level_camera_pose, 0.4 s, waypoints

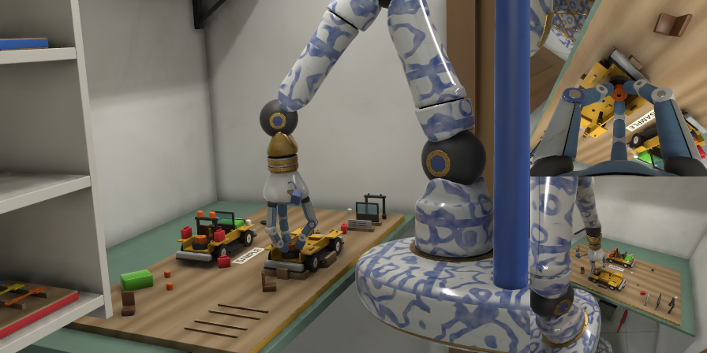R 27 396 1293, 4 100 1, -95 3 31, 20, tips 0 -17 146, 16 7 146, -17 11 147. Base. Camera 471, -1 20 98, 100 6 0
R507599573504600501405503531020t500500500i500500500m500500500 B500500500

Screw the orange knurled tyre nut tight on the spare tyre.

R507599573504600502464500593005t500513494i483493491m517489490
